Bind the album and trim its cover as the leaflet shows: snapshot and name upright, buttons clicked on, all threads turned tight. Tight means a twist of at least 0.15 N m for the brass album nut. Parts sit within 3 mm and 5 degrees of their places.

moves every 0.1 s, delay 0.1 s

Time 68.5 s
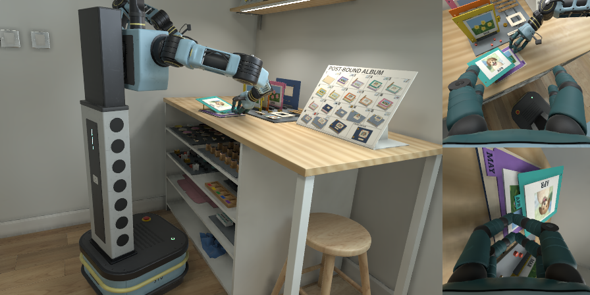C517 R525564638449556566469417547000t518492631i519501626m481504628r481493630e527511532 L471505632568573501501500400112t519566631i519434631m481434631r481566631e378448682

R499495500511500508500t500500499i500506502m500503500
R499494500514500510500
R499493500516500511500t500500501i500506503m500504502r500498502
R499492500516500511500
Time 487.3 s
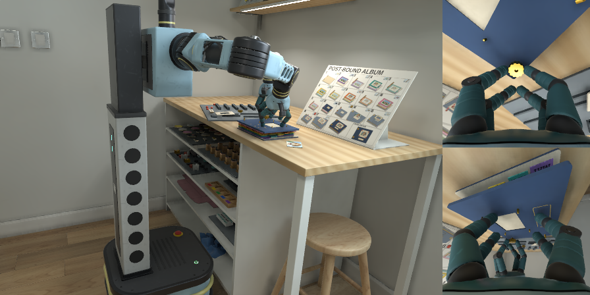C517 R554557543494583556401500490058t519463631i519537631m481537631r481463631e520500447 L556558584504600508409500541022t519519631i519480631m481492627r481508627e497493629

L493498502500454500500t500505499m500487503r500513503
L490498501500437500500i500499500m500490502r500510502
Rt500499500 L488498499500429500500t500502501r500506502
L488499497501426500500t500501501m500496501r500504501
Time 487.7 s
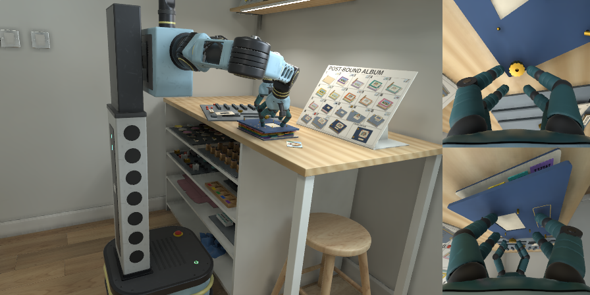C517 R554558544494583556401500490058t518463631i519537631m481537631r481463631e520500447 L554558584499600508401500484033t519524631i519475631m481478630r481522630e497492629

Ri500501501 L489500495500425500500
L491500493500425500500e501496497
L492500492500425500500
L495500491500425501500
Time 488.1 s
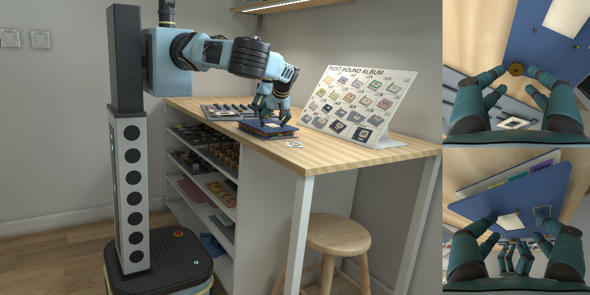C517 R554558543494583556401500490058t518463631i519537631m481537631r481463631e520500447 L551558582493600505445500416033t519525631i519475631m481476631r481524631e497492629

L497499490500425501500
L499500490500425500500
L501500490500425500500
L503500491500425500500
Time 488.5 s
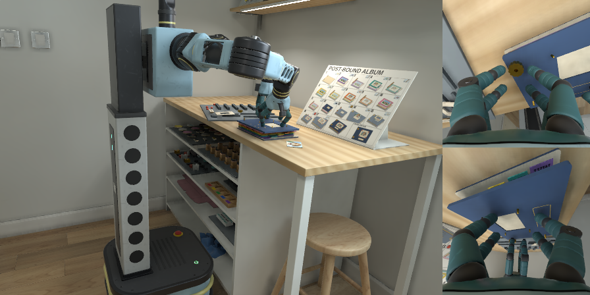C517 R554558543494583556401500490058t518463631i519537631m481537631r481463631e520500447 L550558579492600498525500403033t519525631i519475631m481476631r481524631e497491629

L504499491500425500500
L506499492500425500500
L508500494500425500500
Rt501499500 L509500496499424500500
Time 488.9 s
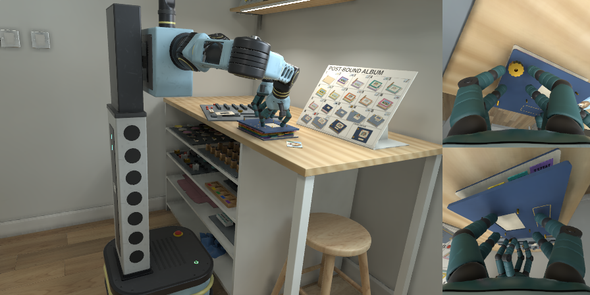C517 R554558543494583556401500490058t518463631i519537631m481537631r481463631e520500447 L553558576496600493588500453033t519525631i519475631m481476631r481524631e497490629

L510500499499424500500e499490498
L510499501500425500500e499488496
L510500503500425500500e499487494
Ri500502501 L509499505500425500500
